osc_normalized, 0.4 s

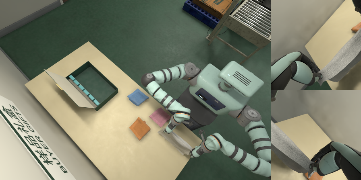R 434 -71 239, -18 0 -98, 98 0 -18, 0, tips 12 34 103, 16 47 105, 3 46 103. L 432 124 238, -17 0 -99, -99 0 17, 0, tips 12 -35 103, 15 -48 104, 4 -47 104. Base. Camera 766 -162 1257, -34 -23 -91, -69 72 7

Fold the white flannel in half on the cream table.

[0.017, 0.000, -0.051, 0.003, 0.016, 0.000, 1.00, 0.000, 0.000, 0.000, 0.000, 0.000, 0.000, 0.000, 0.000, 0.000, 0.018, -0.001, -0.055, -0.005, 0.028, 0.000, 1.00, 0.000, 0.000, 0.000, 0.000, 0.000, 0.000, 0.000, 0.000, 0.000, 0.000, 0.000, 0.000]
